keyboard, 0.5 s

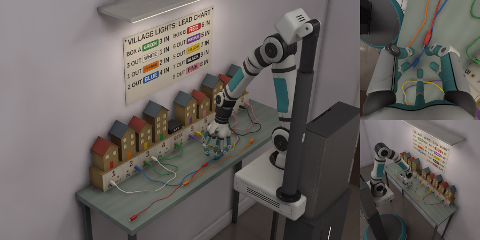R 165 1321 1992, -17 98 -12, -30 7 95, 48, tips 0 -32 147, 30 -10 147, 19 26 147, -19 26 147, -31 -10 146. Base. Camera 2229, 1 50 86, 100 -1 0

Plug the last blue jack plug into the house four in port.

> a4 f22 w1 k3 j5 x16 thumb 0 5 -1 index -7 3 -3 middle -4 -5 -3 ring 4 -7 -3 little 7 2 -3
